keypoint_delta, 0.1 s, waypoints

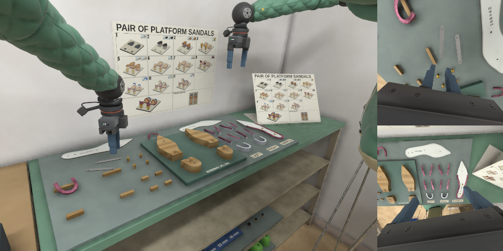R 222 104 1019, 0 100 0, 67 0 75, 110. L -231 350 644, 0 100 0, -1 0 100, 25. Camera 441, 2 37 93, 100 -4 0

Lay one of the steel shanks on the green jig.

R500500500500500500499500500 L478504496499500496499501505
